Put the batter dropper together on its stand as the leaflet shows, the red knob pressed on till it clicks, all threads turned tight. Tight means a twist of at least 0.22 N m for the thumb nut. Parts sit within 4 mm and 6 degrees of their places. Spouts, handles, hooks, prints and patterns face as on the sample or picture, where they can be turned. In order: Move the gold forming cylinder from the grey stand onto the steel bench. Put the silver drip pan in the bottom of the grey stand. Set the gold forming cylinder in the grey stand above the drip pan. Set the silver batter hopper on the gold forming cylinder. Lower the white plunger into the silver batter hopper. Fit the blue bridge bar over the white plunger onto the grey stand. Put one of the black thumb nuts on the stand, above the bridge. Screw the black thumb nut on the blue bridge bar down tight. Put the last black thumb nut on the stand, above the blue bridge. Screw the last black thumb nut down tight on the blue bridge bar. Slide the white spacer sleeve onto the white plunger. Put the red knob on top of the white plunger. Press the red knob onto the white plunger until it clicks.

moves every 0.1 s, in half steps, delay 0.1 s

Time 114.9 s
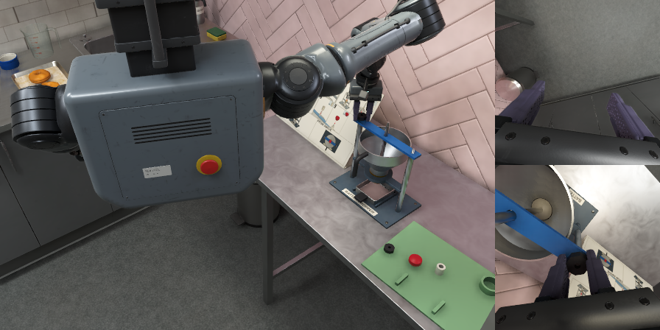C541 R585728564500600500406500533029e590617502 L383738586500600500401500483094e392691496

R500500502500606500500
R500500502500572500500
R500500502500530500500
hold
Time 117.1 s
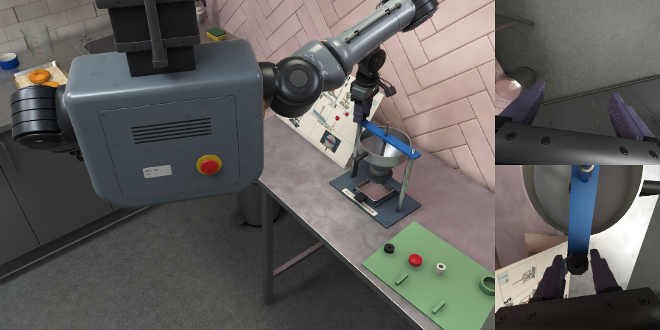C541 R585728564500600500453500412039e584608508 L383738586500600500401500483094e392691496

R500498500500398500500
R500498500500396500500
R500500500500396500500
R500502500500398500500
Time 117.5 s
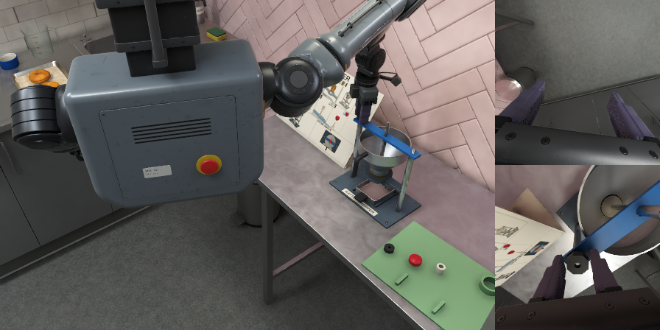C541 R585728564500600500538500408039e579603511 L383738586500600500401500483094e392691496

R500500500500396500500
R500500500500396500500e466478523
R500500500500398500500e477486516
R500500500500398500500e492496505
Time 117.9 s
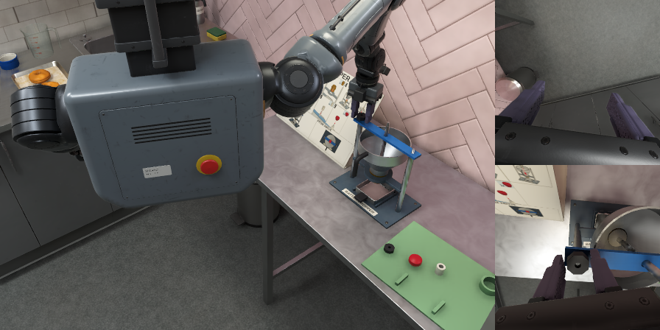C541 R585728564501600500588499453039e573599515 L383738586500600500401500483094e392691496

R500500498500396500500e496498502
R500500500500396500500e498498502
R500500500500396500500e500500500
R500500500500398500500e500500500
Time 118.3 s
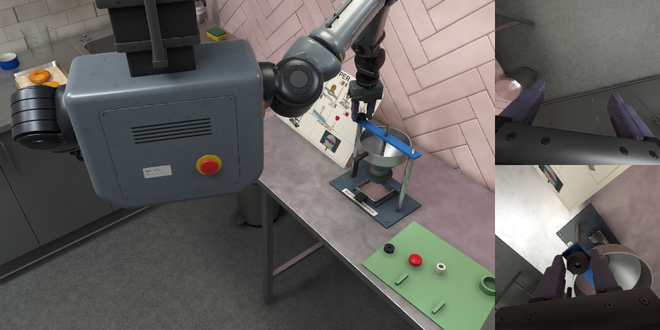C541 R585728564501600500596499529039e573598516 L383738586500600500401500483094e392691496

R500500498498398500500e502502498
R500500500498398500500e500500500
R500500500500396500500e500500500
R500500500500398500500e502500498
